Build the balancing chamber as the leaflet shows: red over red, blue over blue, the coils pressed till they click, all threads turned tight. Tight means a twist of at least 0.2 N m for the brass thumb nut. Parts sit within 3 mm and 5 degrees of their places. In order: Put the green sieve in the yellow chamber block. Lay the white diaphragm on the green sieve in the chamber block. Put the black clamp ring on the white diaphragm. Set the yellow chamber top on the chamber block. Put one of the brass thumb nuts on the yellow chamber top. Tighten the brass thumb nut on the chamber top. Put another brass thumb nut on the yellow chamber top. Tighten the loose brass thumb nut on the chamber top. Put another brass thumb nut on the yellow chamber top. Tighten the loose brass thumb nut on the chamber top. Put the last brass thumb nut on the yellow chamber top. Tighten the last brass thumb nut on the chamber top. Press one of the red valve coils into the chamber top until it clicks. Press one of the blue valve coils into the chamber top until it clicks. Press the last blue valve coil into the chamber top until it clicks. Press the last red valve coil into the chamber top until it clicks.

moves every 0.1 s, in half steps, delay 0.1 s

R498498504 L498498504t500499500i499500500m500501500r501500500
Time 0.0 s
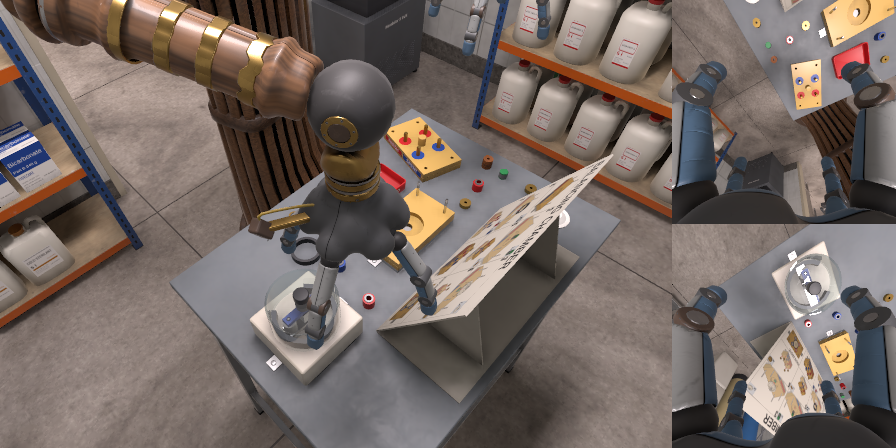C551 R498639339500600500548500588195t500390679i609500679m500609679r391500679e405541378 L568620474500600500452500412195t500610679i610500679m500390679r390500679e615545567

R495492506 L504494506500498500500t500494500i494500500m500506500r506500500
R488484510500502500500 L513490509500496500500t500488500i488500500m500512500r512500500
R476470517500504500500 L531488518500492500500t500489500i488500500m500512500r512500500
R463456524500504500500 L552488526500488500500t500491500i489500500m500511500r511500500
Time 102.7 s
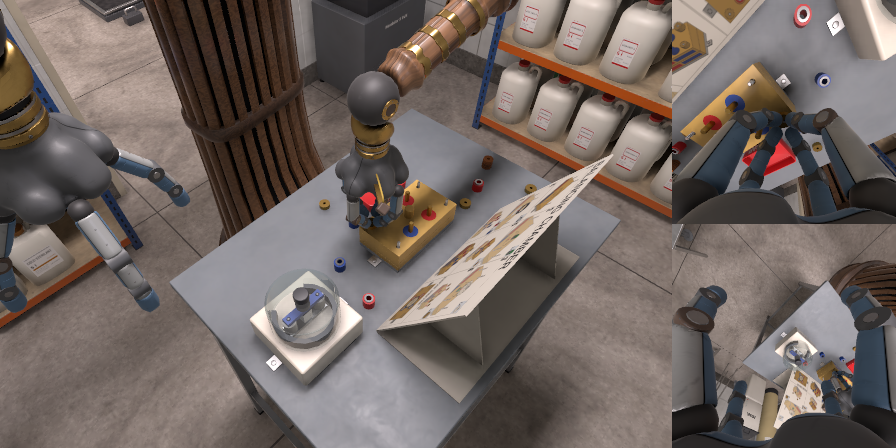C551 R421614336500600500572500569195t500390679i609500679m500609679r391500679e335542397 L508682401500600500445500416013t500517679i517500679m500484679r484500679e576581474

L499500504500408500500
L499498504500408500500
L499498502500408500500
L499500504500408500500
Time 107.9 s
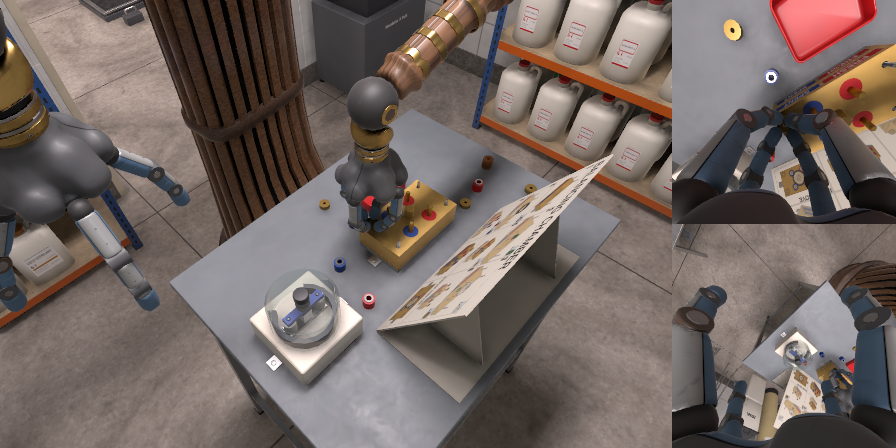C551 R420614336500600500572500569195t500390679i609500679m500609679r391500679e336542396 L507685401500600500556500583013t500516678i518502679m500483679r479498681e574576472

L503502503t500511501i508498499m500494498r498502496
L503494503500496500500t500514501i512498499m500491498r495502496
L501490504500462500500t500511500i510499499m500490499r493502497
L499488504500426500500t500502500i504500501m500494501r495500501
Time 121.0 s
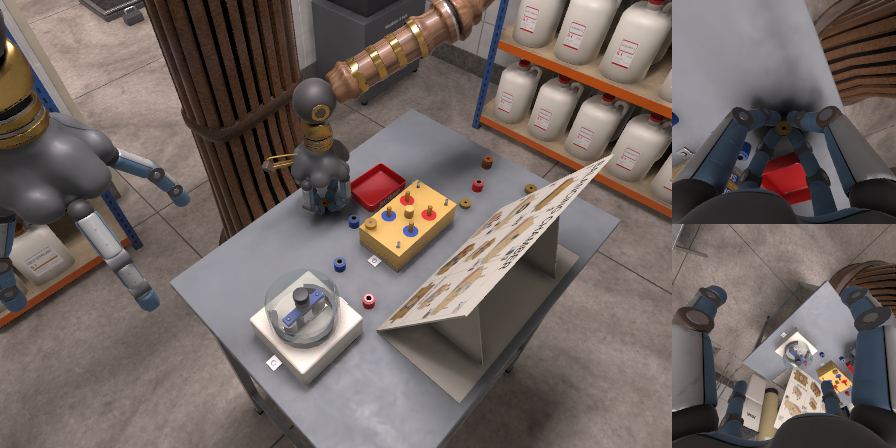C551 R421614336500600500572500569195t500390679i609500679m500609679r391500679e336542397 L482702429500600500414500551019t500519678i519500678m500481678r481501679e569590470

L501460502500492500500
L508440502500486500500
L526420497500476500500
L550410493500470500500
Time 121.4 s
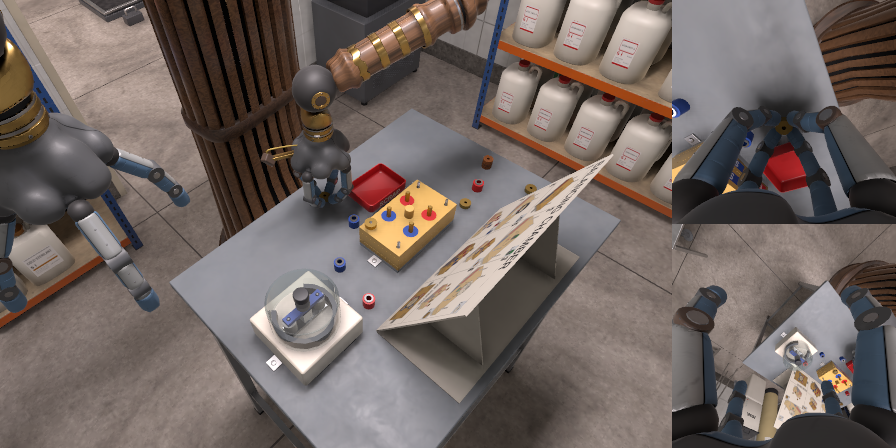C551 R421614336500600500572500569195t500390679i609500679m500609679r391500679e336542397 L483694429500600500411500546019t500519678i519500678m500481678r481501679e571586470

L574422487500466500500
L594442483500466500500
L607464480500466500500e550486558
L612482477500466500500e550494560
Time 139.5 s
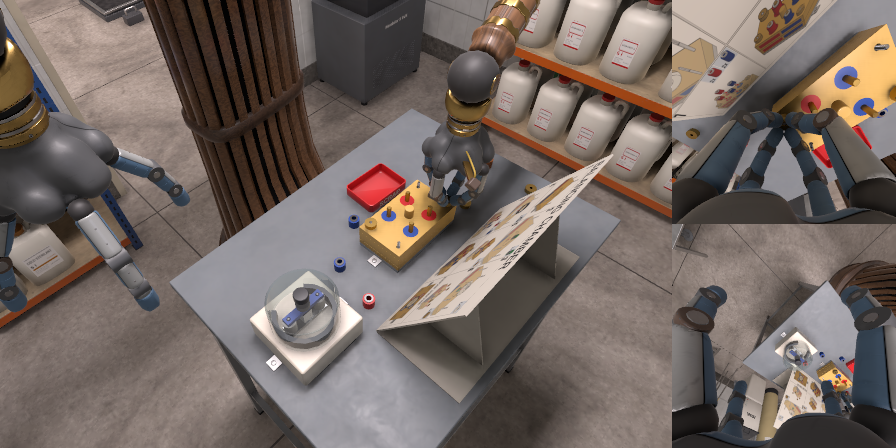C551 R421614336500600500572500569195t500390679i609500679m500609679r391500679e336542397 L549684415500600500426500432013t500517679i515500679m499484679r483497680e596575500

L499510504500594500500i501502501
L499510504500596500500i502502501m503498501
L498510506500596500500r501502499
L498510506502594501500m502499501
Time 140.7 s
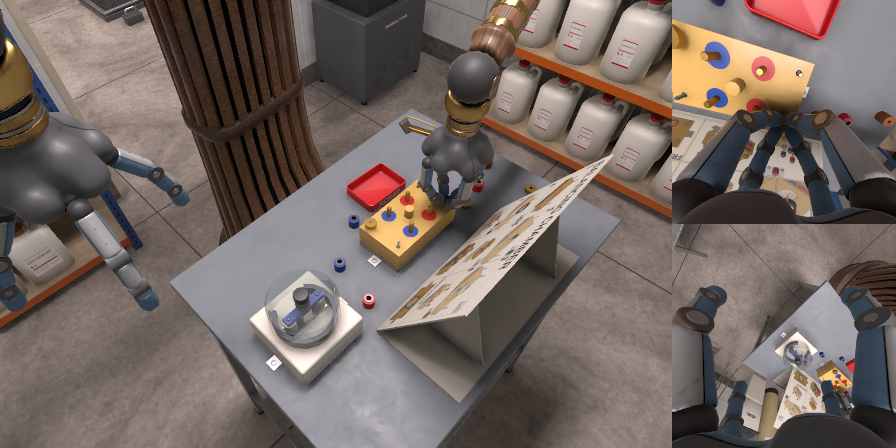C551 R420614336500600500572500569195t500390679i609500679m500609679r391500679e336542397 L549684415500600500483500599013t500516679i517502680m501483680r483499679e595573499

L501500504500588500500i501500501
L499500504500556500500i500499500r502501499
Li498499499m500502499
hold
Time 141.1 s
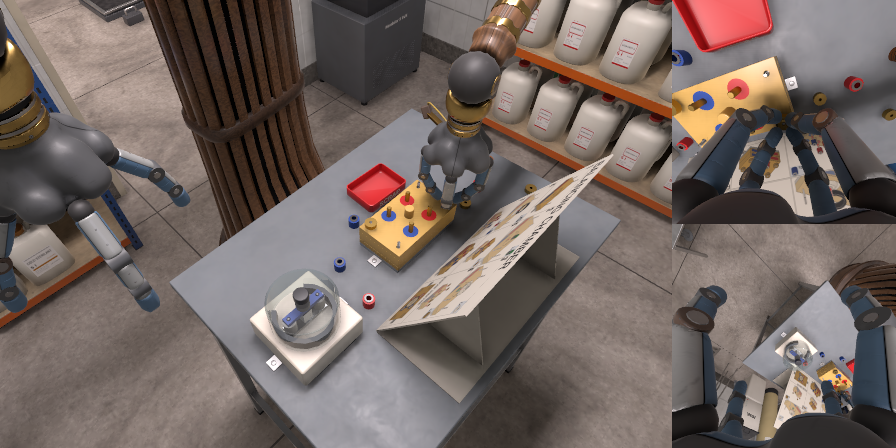C551 R421614336500600500572500569195t500390679i609500679m500609679r391500679e336542397 L549684415500600501533500595014t500516679i520502681m499483679r484502679e595572499

Li497499498r501499499
L499500504500496500500i497499498
L499494504500464500500t500501500i496499498m501502499r501498499
L499488504500428500500i497499499
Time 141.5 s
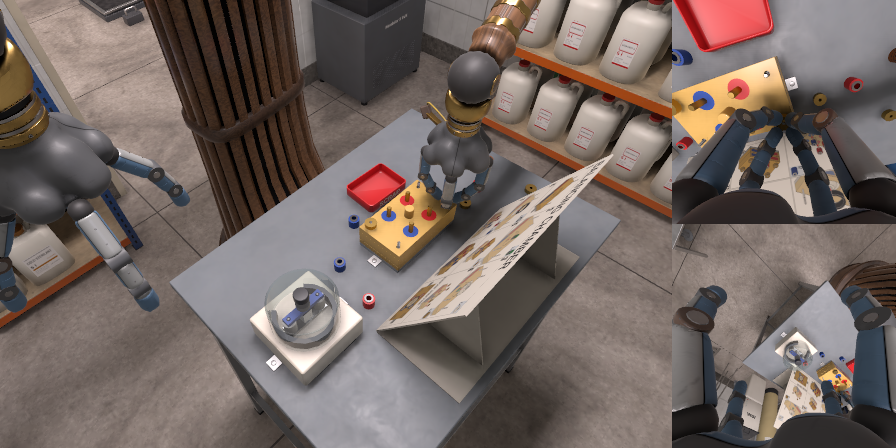C551 R421614336500600500572500569195t500390679i609500679m500609679r391500679e336542397 L549684415500600501527499596013t500516679i517501679m499483679r484501678e595572499

L499488502498410499500r500499500
L499494502498408499500i500499500m500499500r499500501
L499498504500408500500t500499500
L501498504500408500500
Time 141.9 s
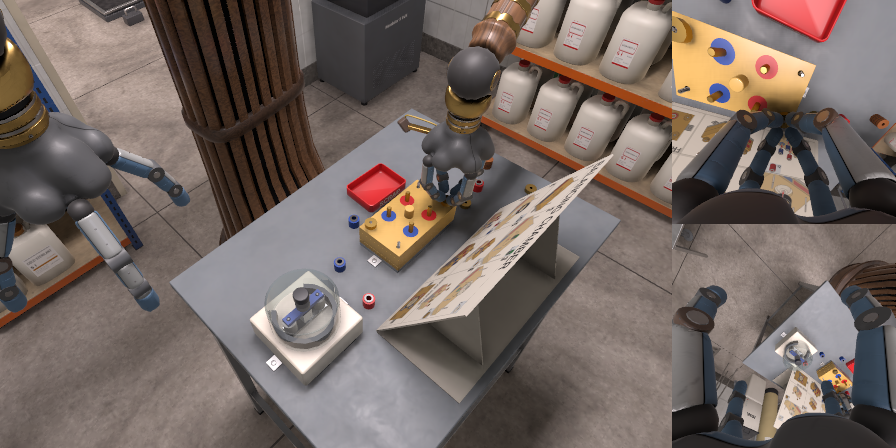C551 R421614336500600500572500569195t500390679i609500679m500609679r391500679e336542397 L549682415500600500469500595013t500517679i515500679m500485678r485500678e596571499

L501498502500408500500i501500500e500510500
L499498502500408500500
L499498502500408500500
L499498502500408500500
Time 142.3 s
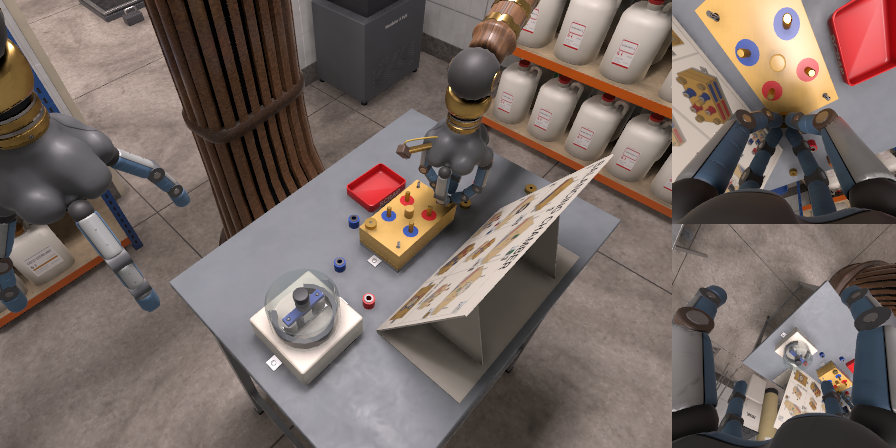C551 R421614336500600500572500569195t500390679i609500679m500609679r391500679e336543397 L549682415500600500410500544013t500516679i516500678m500484679r484500679e596572500

L501500504500408500500
L501500504498408499500
L499500504498408499500
L499498504500408500500
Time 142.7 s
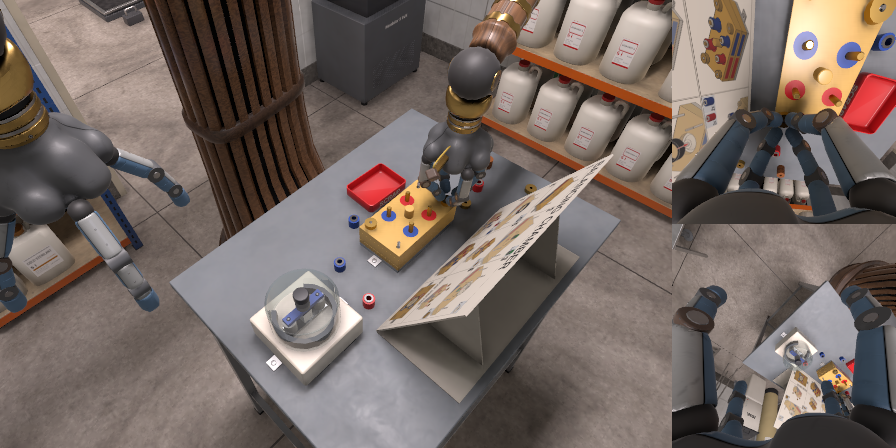C551 R421614336500600500572500569195t500390679i609500679m500609679r391500679e336543397 L549682415500600500403500474013t500516679i516500679m500484679r484500679e596572500

L499498502500408500500
L499498502500408500500
L499498504500408500500e502512501
L499498504498408499500
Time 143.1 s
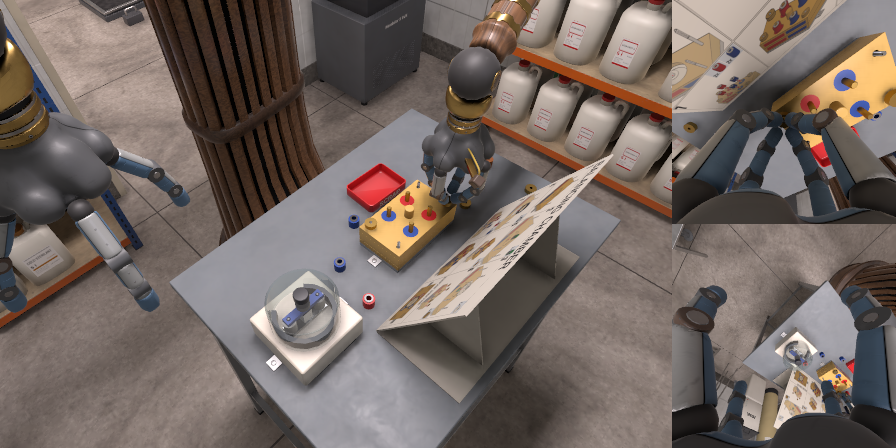C551 R421614336500600500572500569195t500390679i609500679m500609679r391500679e336543397 L549682415500600500437500422013t500516679i516500679m500484679r484500679e596572500

L501502504498408499500
L499502504500408500500
L499496502500408500500
L499498502500408500500
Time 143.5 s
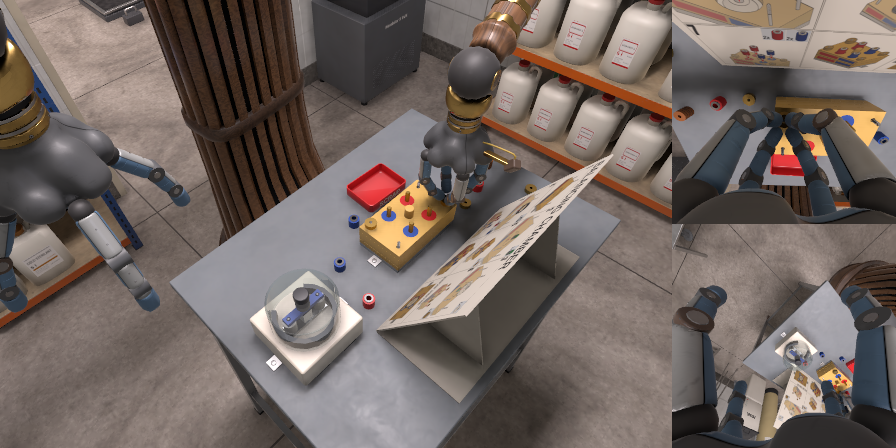C551 R421614336500600500572500569195t500390679i609500679m500609679r391500679e335542397 L549682415500600500504500400013t500516679i516500679m500483679r484500679e596573500

L499498502500408500500
L499498502500408500500
L499498502500408500500
L499500504500408500500
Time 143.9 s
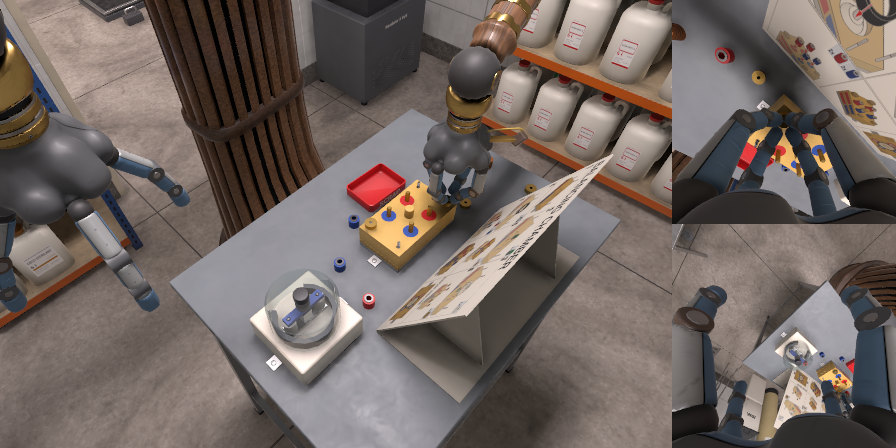C551 R421614336500600500572500569195t500390679i609500679m500609679r391500679e335542397 L549682415500600500568500427013t500516679i516500679m500483679r484500679e596574501

L499498504500410500500
L499502502500410500500
L499508502500408500500
L499510504500414500500
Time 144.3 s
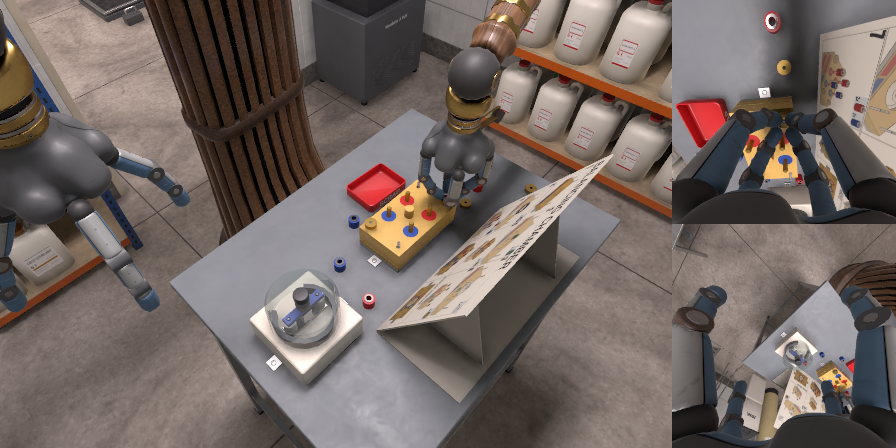C551 R421614336500600500572500569195t500390679i609500679m500609679r391500679e335542397 L549683415500600500600500498013t500516679i516500679m500483679r484500679e596575501

L499506504500448500500
L501502504500482500500
hold
hold
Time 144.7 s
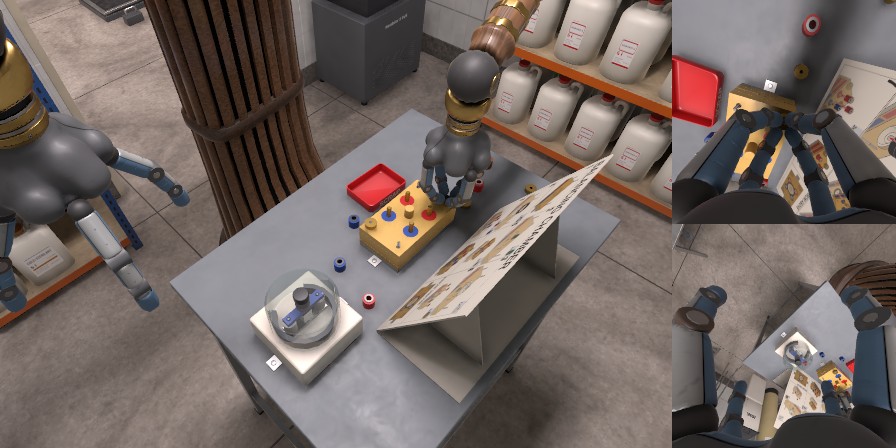C551 R420614336500600500572500569195t500390679i609500679m500609679r391500679e335542397 L549683415500600500595500531013t500516679i516500678m500483679r484499679e596576501

L499506504500542500500
L499510504500582500500r500502500
L501512504500594500500t500501501i500500501
L501512504500594500500
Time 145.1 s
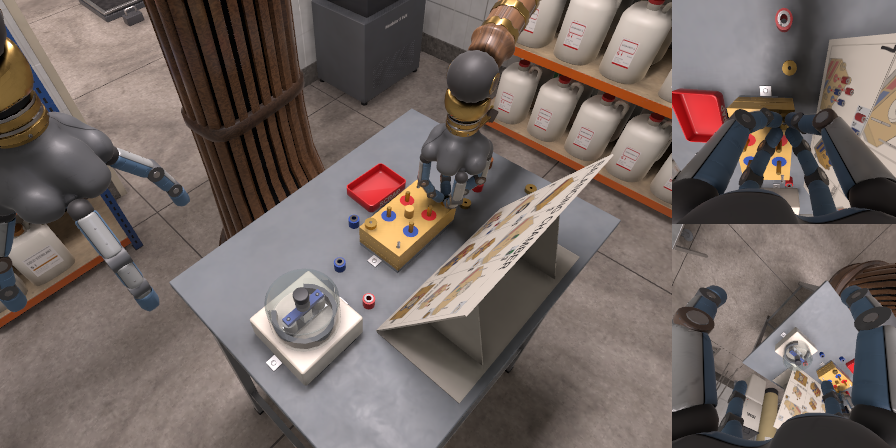C551 R420614336500600500572500569195t500390679i609500679m500609679r391500679e335542397 L549684415500600500600500501013t500516679i516499678m500484678r484500679e596576501

L501512504500594500500m501500501r499501501
L501512502500594500500
L501512502500594500500i500501502r500500501
L501512502500596500500i500502501
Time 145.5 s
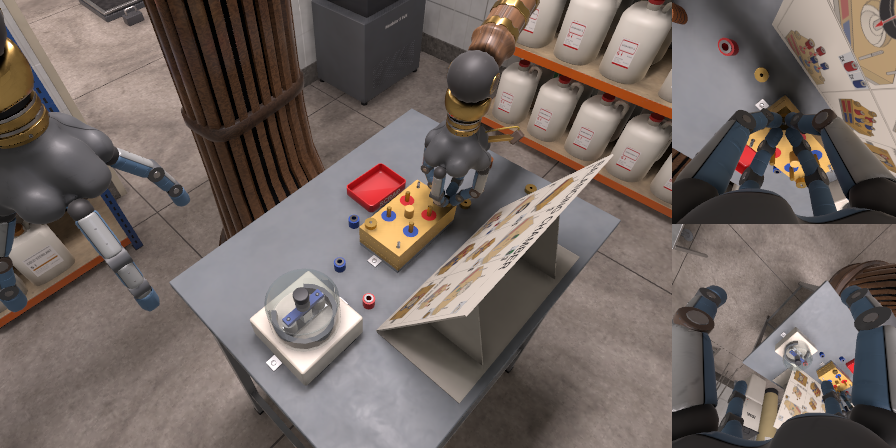C551 R421614336500600500572500569195t500390679i609500679m500609679r391500679e336542396 L549684415500600500571500429013t500516679i516499679m500484679r484501679e596575500

L499512504500596500500
L499512504500594500500i501503501r499500500
L499512504500594500500
L499512504500596500500
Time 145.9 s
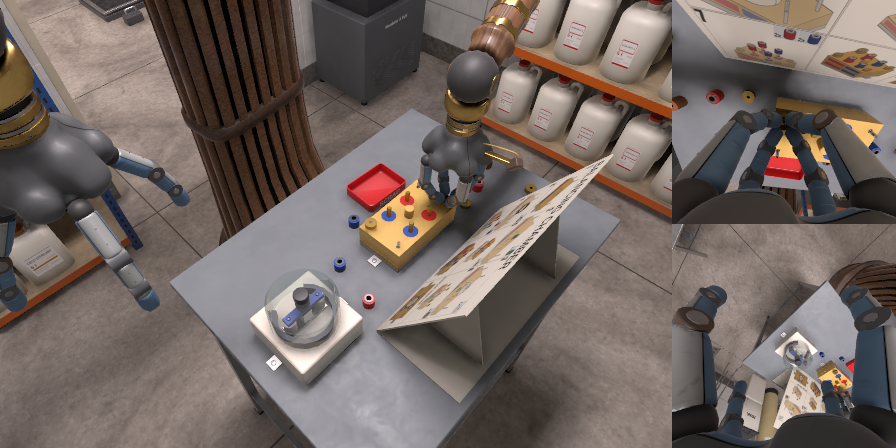C551 R421614336500600500572500569195t500390679i609500679m500609679r391500679e336542396 L549684415500600500507500400013t500516679i516499679m500484679r484500679e596573499

L499512504499596502500
L499512504499594502500t500501500i502503501m501501500
L499512504499594502500i502504501
L499512504499594502500
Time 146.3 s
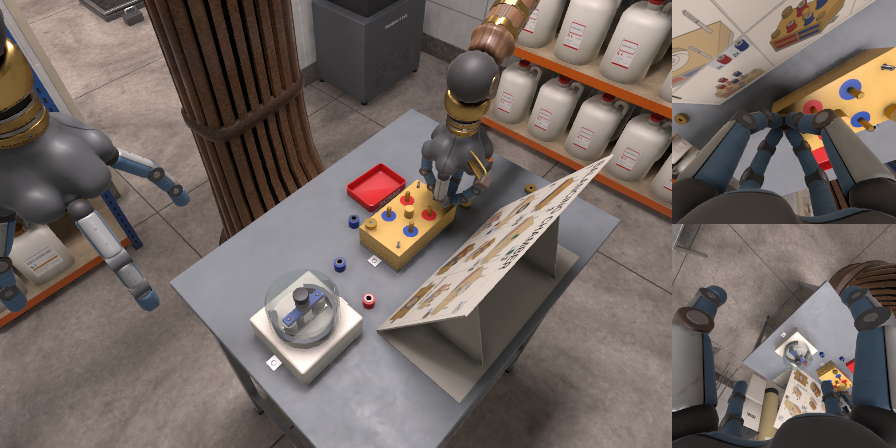C551 R421614336500600500572500569195t500390679i609500679m500609679r391500679e336542396 L549684415501600500440500420013t500517679i516499679m500484679r483500679e595572499

L499512504499594502500m501500499r500499501
L499512504500596500500
L499512504500596500500
L499512504502594501500i502504501
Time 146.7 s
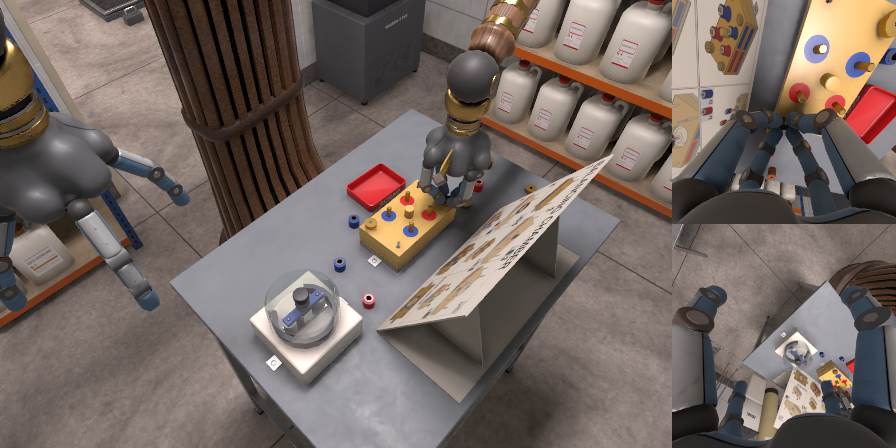C551 R421614336500600500572500569195t500390679i609500679m500609679r391500679e336542396 L549684415500600500404500471013t500517679i516499679m500484679r484501679e595572499

L499512504502594501500t500499500
L499512504500596500500m499500501
L499512504499596502500
L499512504500594500500i503504502
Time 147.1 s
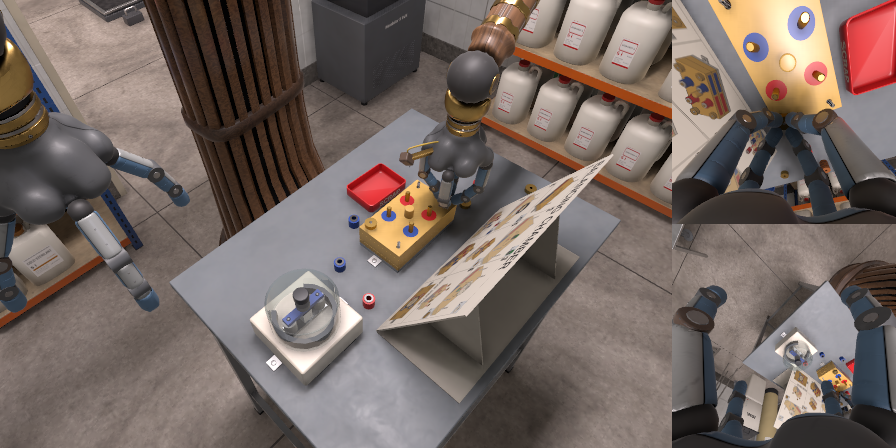C551 R420614336500600500572500569195t500390679i609500679m500609679r391500679e336542396 L549684415500600500413500549013t500516679i516500679m500484679r484500679e595571499

L499512504500594500500
L499512504502594501500r499498501
L498512506502594501500m500499500
L498510506500596500500
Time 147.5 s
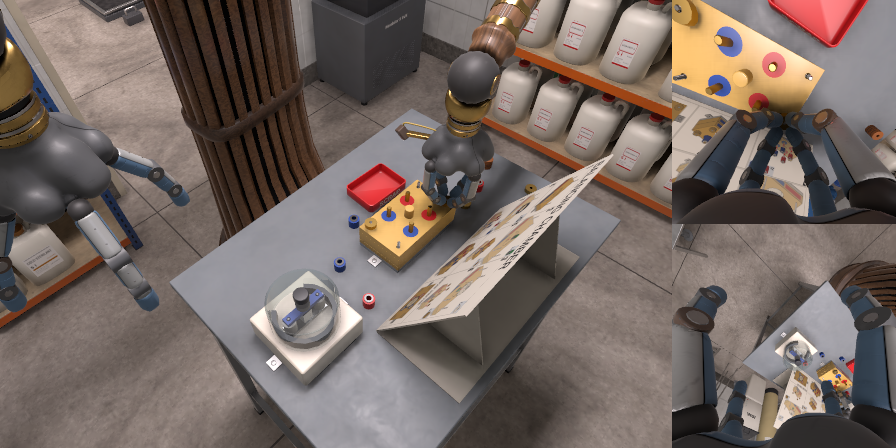C551 R420614336500600500572500569195t500390679i609500679m500609679r391500679e336542396 L549684415500600500466500594013t500517679i516500679m500484679r484501679e595571498

L498506506500596500500t500499499
L498504506500588500500m499499500
L499504504500554500500m499500500
L499502504500520500500i501500500
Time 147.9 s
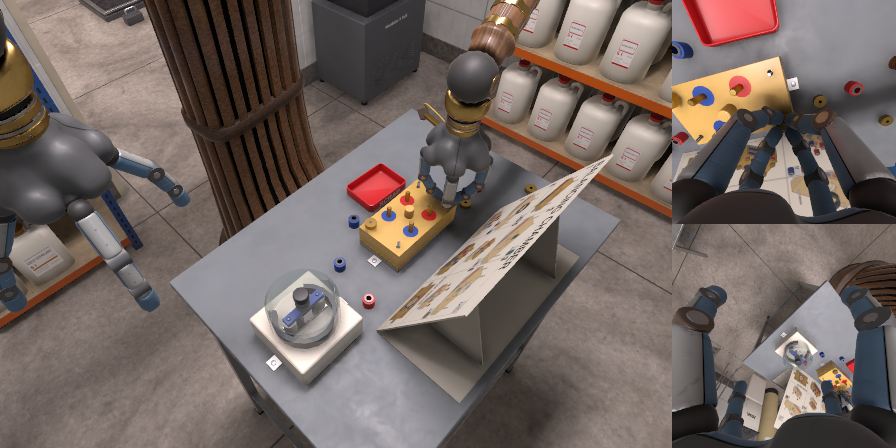C551 R421614336500600500572500569195t500390679i609500679m500609679r391500679e336542397 L549684415500600500530500595013t500516678i518503680m500483679r484500679e595570498

L499502504i499498499
Lt500501501i498497499
L499502504500496500500m501501500r499498500
L499496504500462500500
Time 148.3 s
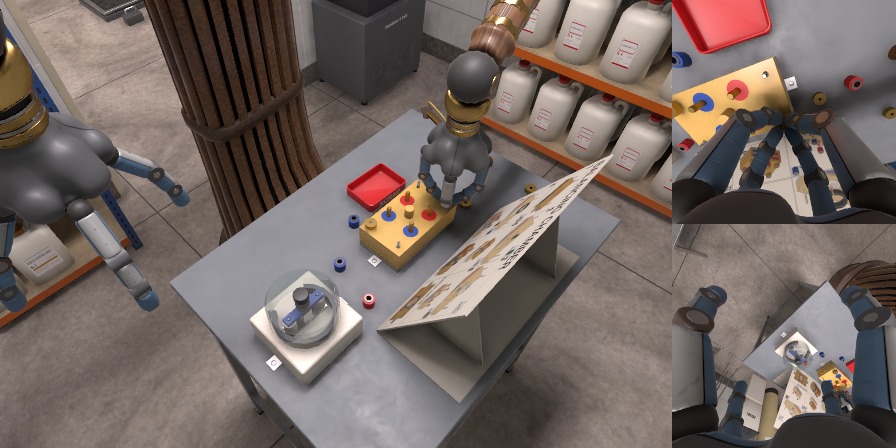C551 R420614336500600500572500569195t500390679i609500679m500609679r391500679e335542397 L549684415500600500533500595013t500516679i517501680m499483679r484500679e595570498

L499490502500426500500i499499499
L499488502500412500500r499500500
L499492504500408500500r500501500
L501498504500408500500
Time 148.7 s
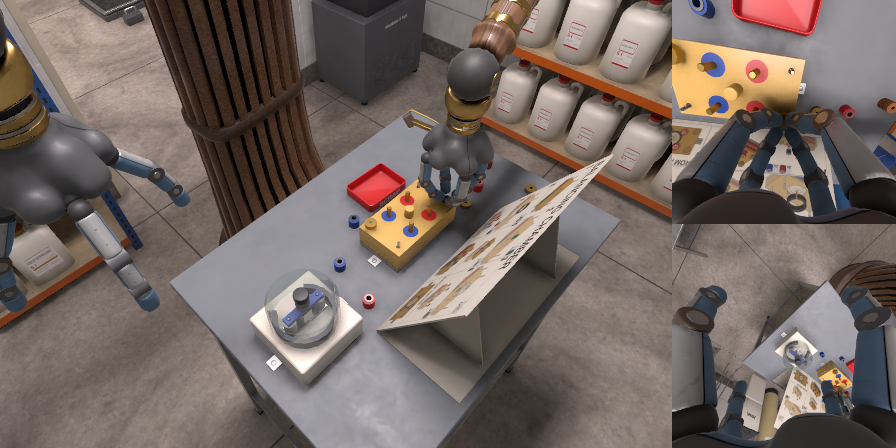C551 R421614336500600500572500569195t500390679i609500679m500609679r391500679e335542397 L549682415500600500487500599013t500517679i516500679m500484679r483498679e595569498

L501500502500408500500r501501500
L499500502498408499500
L499498504498408499500
L499498504499408502500
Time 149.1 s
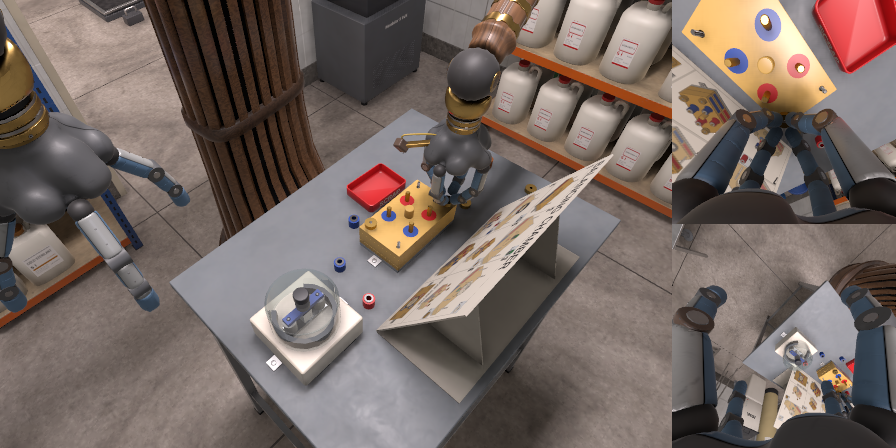C551 R421614336500600500572500569195t500390679i609500679m500609679r391500679e335542397 L549682415500600500419500559013t500517679i516500679m500484679r484499679e595569498

L499498502499408502500
L501498502500408500500
L501498504500408500500
L499500504500408500500
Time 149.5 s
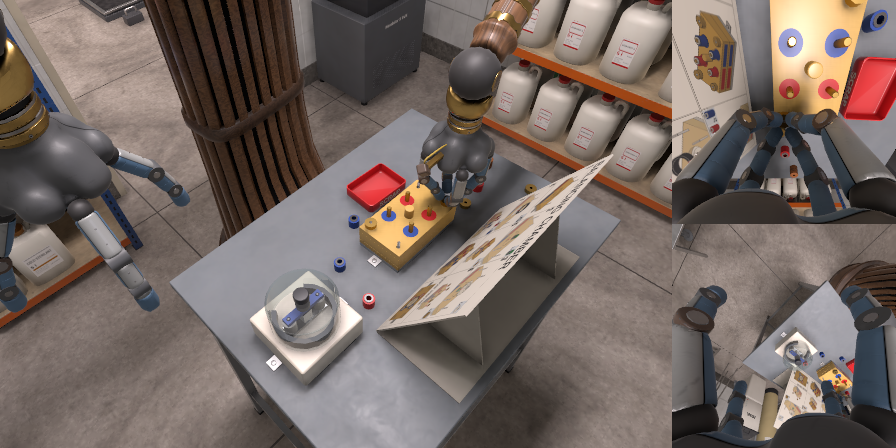C551 R421614336500600500572500569195t500390679i609500679m500609679r391500679e335542397 L549682415500600500400500492013t500517679i516500679m500484679r484500679e595569499

L499500504500408500500
L499498502500408500500
L499498502498408499500
L499498504499408498500
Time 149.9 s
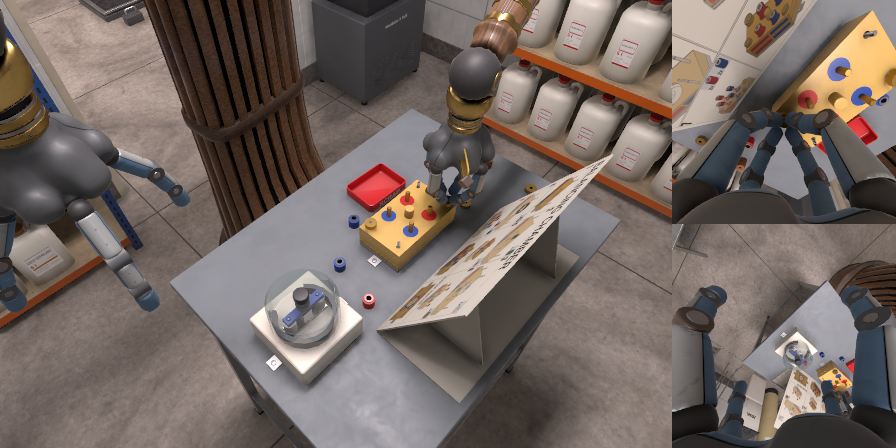C551 R421614336500600500572500569195t500390679i609500679m500609679r391500679e335542397 L549682415499600500430500428013t500517679i516500679m500484679r484500679e595569499

L499498504500408500500
L499498502500408500500
L501500502500408500500
L499500502500408500500e499512498
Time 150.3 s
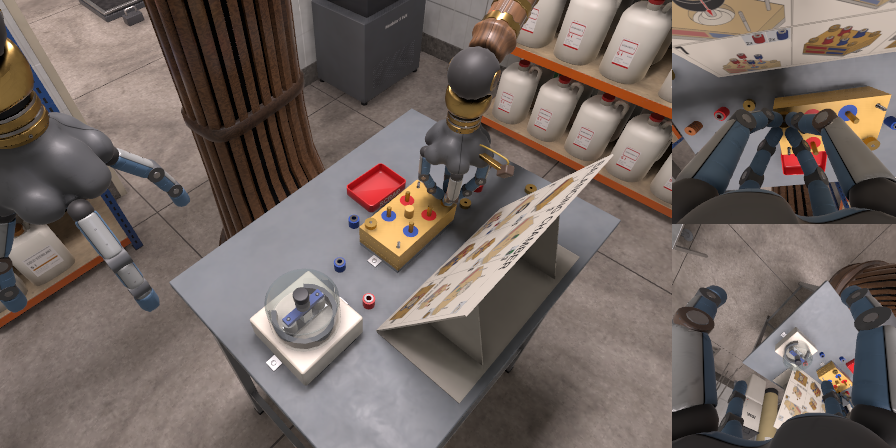C551 R421614336500600500572500569195t500390679i609500679m500609679r391500679e335542397 L549682415500600500486500401013t500517679i516500679m500484679r484500679e595569499

L499498504500408500500
L499498504500408500500
L501498502500408500500
L499500502500408500500
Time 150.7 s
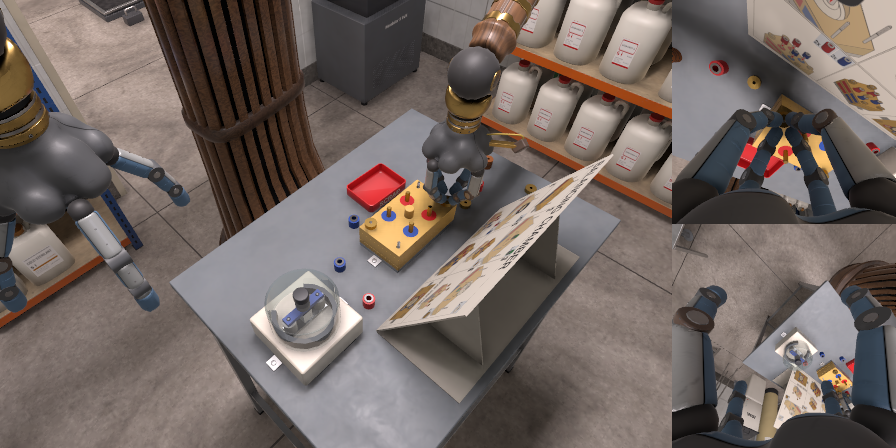C551 R421613336500600500572500569195t500390679i609500679m500609679r391500679e336542397 L549682415500600500554500416013t500517679i516500679m500484679r484500679e595570499

L499498502500408500500
L499498504500408500500
L499502504500408500500
L499508502500408500500
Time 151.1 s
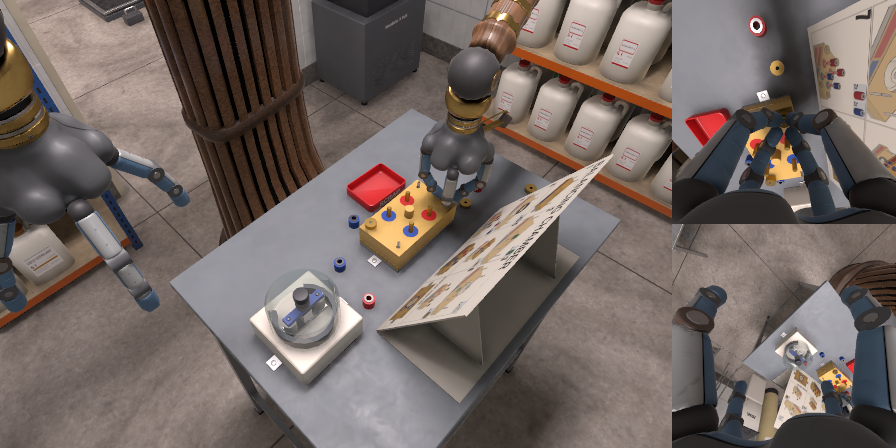C551 R421614336500600500572500569195t500390679i609500679m500609679r391500679e335542397 L549682415500600500598500481013t500517679i516500679m500484679r484500679e595570499

L501510502500416500500
L501506504500448500500
hold
Lm499499500r500501500
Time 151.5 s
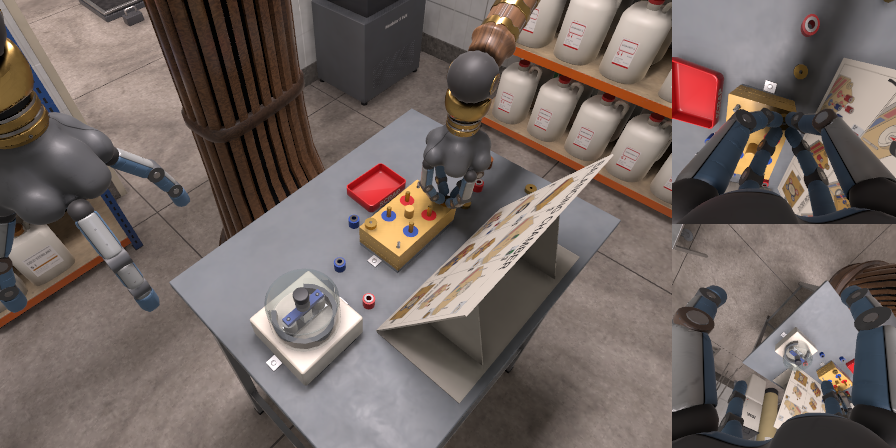C551 R421614336500600500572500569195t500390679i609500679m500609679r391500679e336542397 L549684415500600500595500530013t500517679i516500678m501484679r484499679e595571499

hold
L499502502500506500500
L499506502500540500500t500499499
L499508504500576500500
L499510504500592500500r499501500
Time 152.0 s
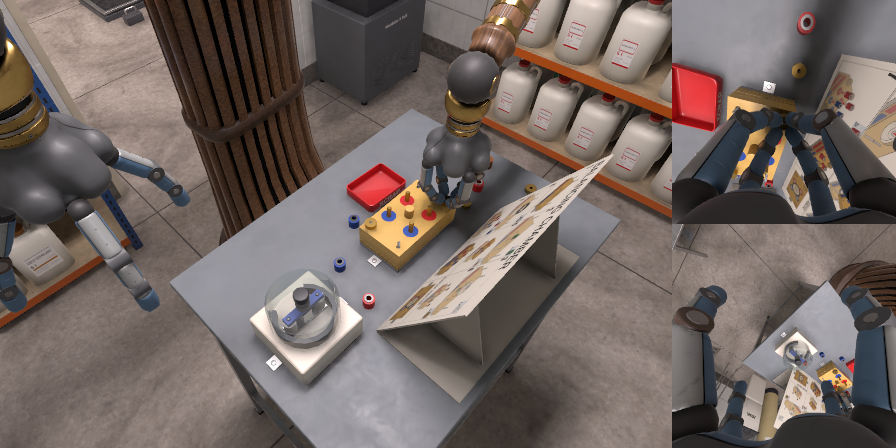C551 R421614336500600500572500569195t500390679i609500679m500609679r391500679e336542397 L549684415500600500597500525013t500517679i516500679m500484679r484500679e595571499

L501510504500594500500i500501501
L501510504500594500500m500499501r499500500
L501510504500596500500
L499510502500596500500
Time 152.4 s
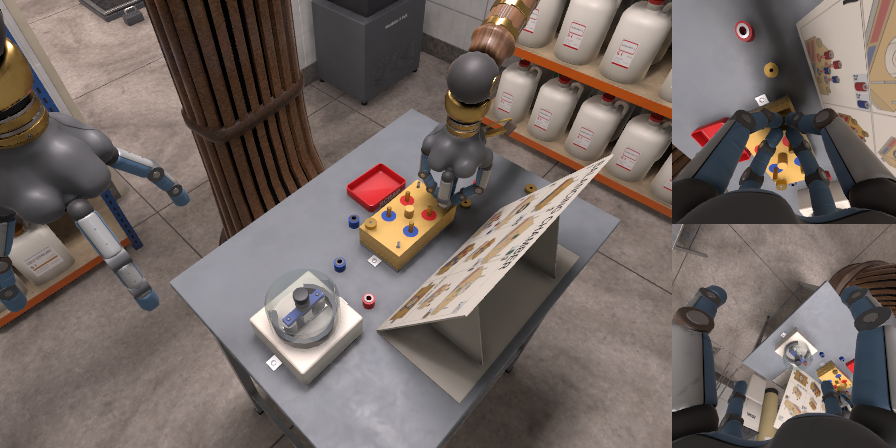C551 R420614336500600500572500569195t500390679i609500679m500609679r391500679e336542397 L549684415500600500587500450012t500516679i516499678m499484678r484501678e595571499

L499510502498594499500
L499510504498594499500i501502501
L499510504500594500500r500499501
L499510502500594500500i502502501m501498501
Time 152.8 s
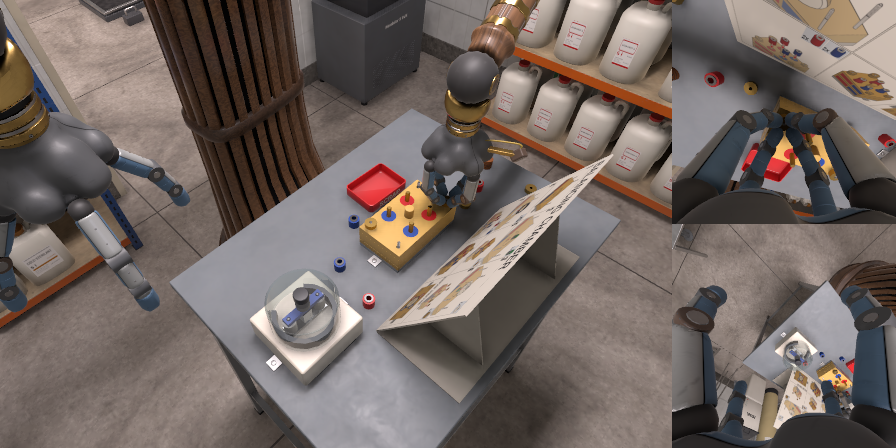C551 R421614336500600500572500569195t500390679i609500679m500609679r391500679e336542397 L549684415500600500541500409012t500516679i515499678m499484678r483501678e595571498

L499510502500594500500m502498501
L499510504500596500500i502503501
L499510504499596502500t500500501
L499510504499594502500
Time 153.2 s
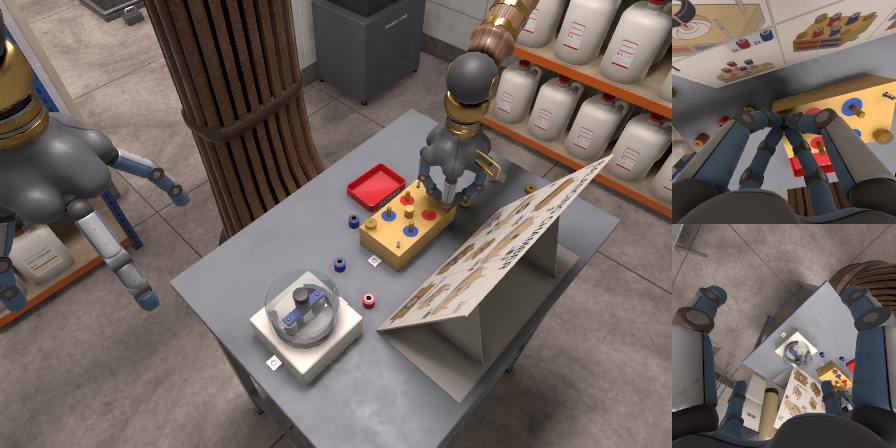C551 R420614336500600500572500569195t500390679i609500679m500609679r391500679e336542397 L549684415501600500463500407013t500516679i516499679m500484679r484500679e595570498

L499510504500594500500
L499510504500594500500
L499510502499594502500i502503502m501498502
L499510502499594502500
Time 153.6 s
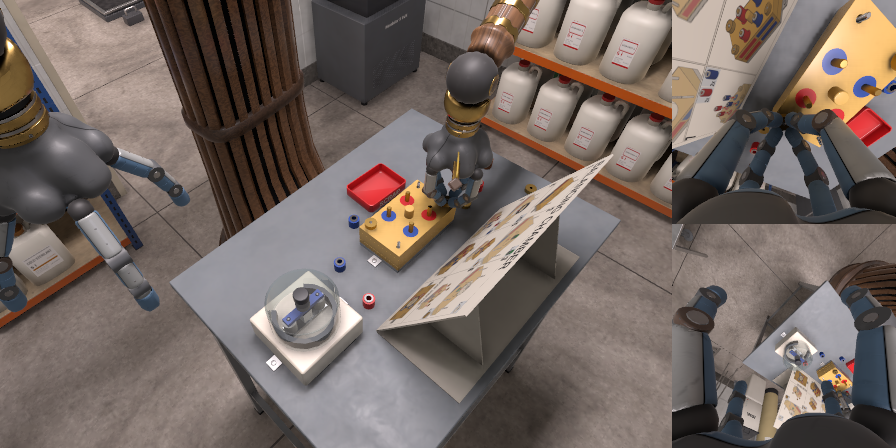C551 R421614336500600500572500569195t500390679i609500679m500609679r391500679e336542397 L549684415500600500411500454013t500516679i516500679m500484679r484500679e595570498

L499510504500594500500
L499510504500596500500t500500499
L499510504500596500500m501498501
L499510504500594500500
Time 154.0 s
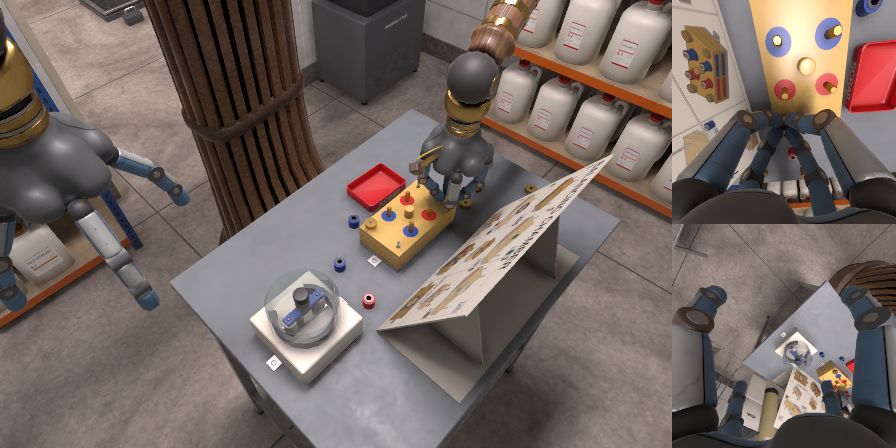C551 R421614336500600500572500569195t500390679i609500679m500609679r391500679e336542397 L549684415500600500403500524012t500516679i516500679m500484679r484500679e595570498

L499510504500594500500
L499510504502594501500m501497501
L499510504502594501500i503502501
L499510504500594500500
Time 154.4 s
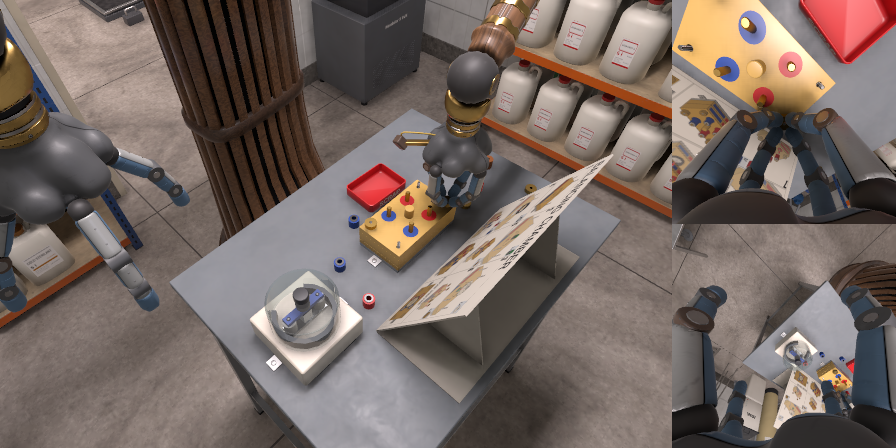C551 R420614336500600500572500569195t500390679i609500679m500609679r391500679e336542397 L549684415500600500442500582013t500517679i516500679m500484679r484500679e595570498

L499508504500596500500
L499504504500596500500r499499501
L499502504500588500500
L499502504500554500500t500499500m499501500
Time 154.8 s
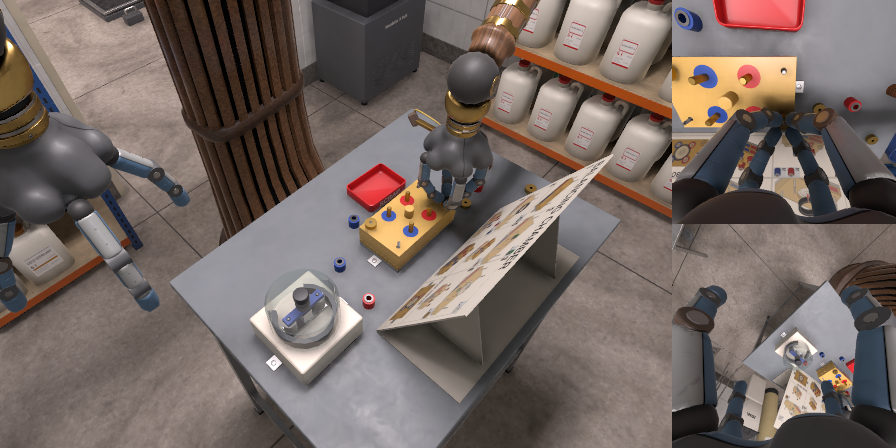C551 R421614336500600500572500569195t500390679i609500679m500609679r391500679e336542397 L549684415500600500510500599015t500517679i516500679m501482680r484500679e595570498

Lm499502499
L499502504500504500500
Lr499499501
L499500504500496500500
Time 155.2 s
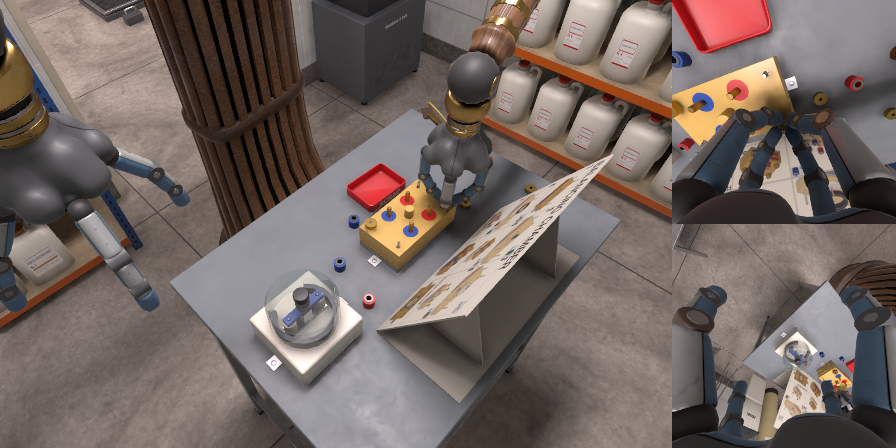C551 R421614336500600500572500569195t500390679i609500679m500609679r391500679e336542397 L549684415500600500533500594014t500516679i518502680m500483679r484500679e595570498

L499494504500462500500i500499500m500502499
L499488504500426500500i499499500
L499488502500410500500m500501500r499500500
L499494502500408500500t500501500i498499499r500500499
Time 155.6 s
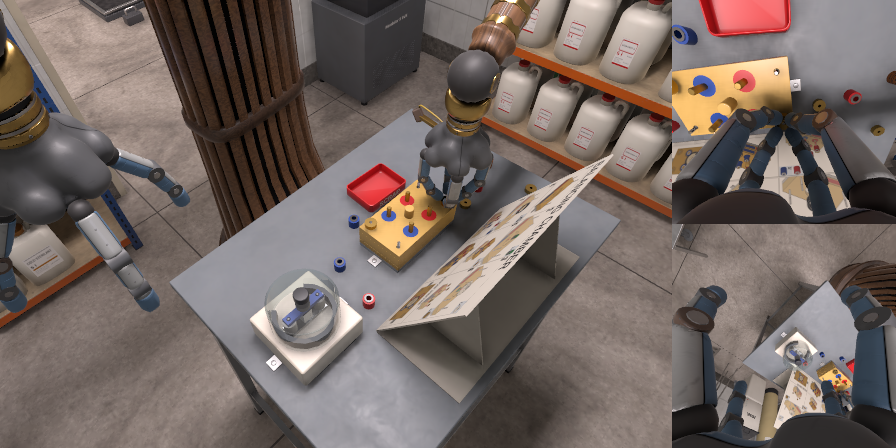C551 R421614336500600500572500569195t500390679i609500679m500609679r391500679e336542397 L549683415500600500513500599012t500516679i518501680m500484679r483499680e595569498

L499498504500408500500m500499500
L499498504500408500500
L499498502500408500500r500501500
L499500502500408500500
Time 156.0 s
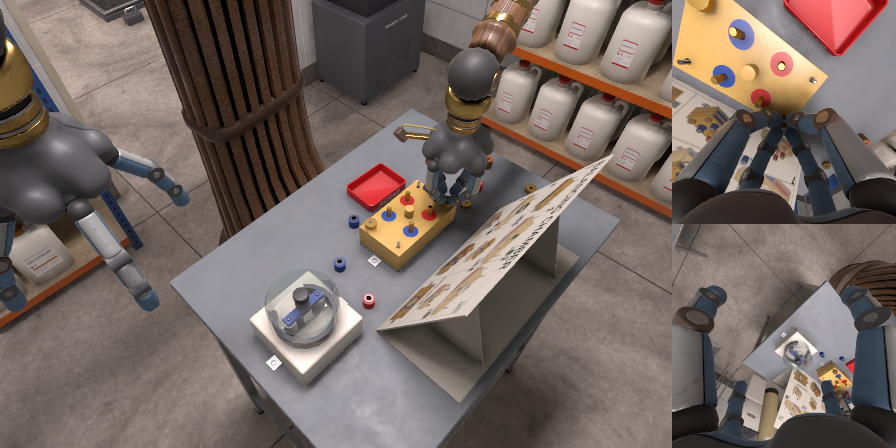C551 R421614336500600500572500569195t500390679i609500679m500609679r391500679e335542397 L549682415500600500445500583013t500517679i517500679m500484679r484499679e595568498

L499500504498408499500
L499498504498408499500
L499498502500408500500
L499498502500408500500
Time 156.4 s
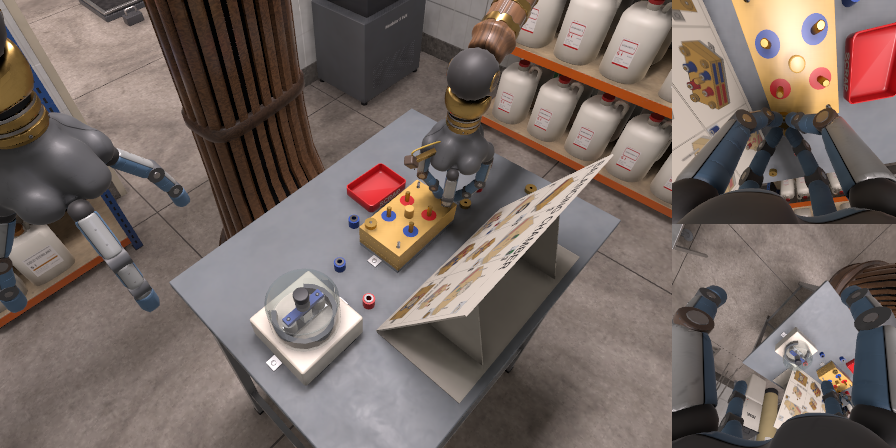C551 R421614336500600500572500569195t500390679i609500679m500609679r391500679e336542397 L549682415500600500402500518014t500517679i516500679m500483679r483500679e595568498

L499500504498408499500
L501500504498408499500
L501498502500408500500
L499498502500408500500
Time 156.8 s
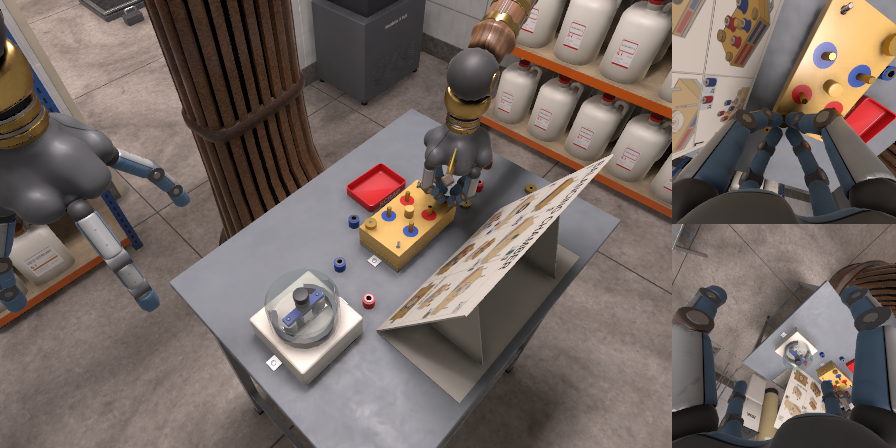C551 R421614336500600500572500569195t500390679i609500679m500609679r391500679e336542397 L549682415500600500414500449014t500517679i516500679m500483679r483500679e595568498

L499498502500408500500
L499498504500408500500
L499498504498408499500
L499498504498410499500
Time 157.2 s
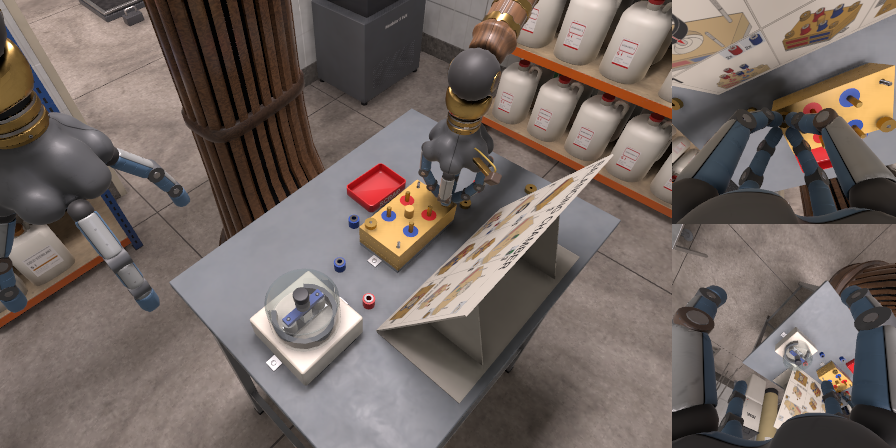C551 R421614336500600500572500569195t500390679i609500679m500609679r391500679e336542397 L549682415500600500460500408014t500517679i516500679m500483679r483500679e594568498

L501498502500410500500
L501498502500408500500
L499500502500408500500
L499500502500408500500
